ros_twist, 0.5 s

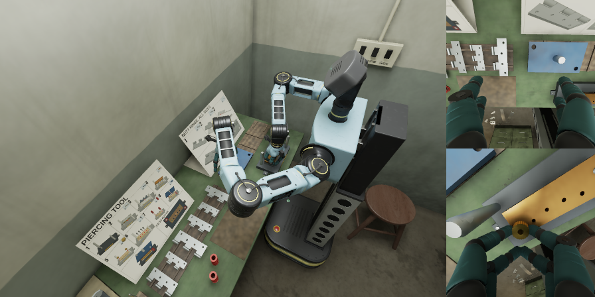R 257 31 72, 0 0 -100, -52 -85 0, 19, tips 18 -17 130, 19 18 131, -19 5 126, -19 -5 127. L 424 236 221, 0 0 -100, 0 -100 0, 112, tips 19 66 131, 19 -66 131, -19 -66 131, -19 66 131. Base. Camera 84 742 1002, 37 -54 -75, -87 -49 -8

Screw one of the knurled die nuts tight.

right_twist: {linear: {x: -0.005, y: -0.030, z: 0.000}, angular: {x: 0.01, y: 0.00, z: 1.70}}
right_gripper: {position: 0.028}
right_thumb: {thumb_x: 0.000, thumb_y: -0.024, thumb_z: 0.007}
right_index: {index_x: 0.000, index_y: 0.037, index_z: 0.011}
right_middle: {middle_x: 0.000, middle_y: 0.026, middle_z: 0.011}
right_ring: {ring_x: 0.000, ring_y: -0.026, ring_z: 0.011}
left_twist: {linear: {x: 0.000, y: 0.000, z: 0.000}, angular: {x: 0.00, y: 0.00, z: 0.00}}
left_gripper: {position: 0.112}
left_thumb: {thumb_x: 0.000, thumb_y: 0.000, thumb_z: 0.000}
left_index: {index_x: 0.000, index_y: 0.000, index_z: 0.000}
left_middle: {middle_x: 0.000, middle_y: 0.000, middle_z: 0.000}
left_ring: {ring_x: 0.000, ring_y: 0.000, ring_z: 0.000}
cmd_vel: {linear: {x: 0.000, y: 0.000}, angular: {z: 0.000}}
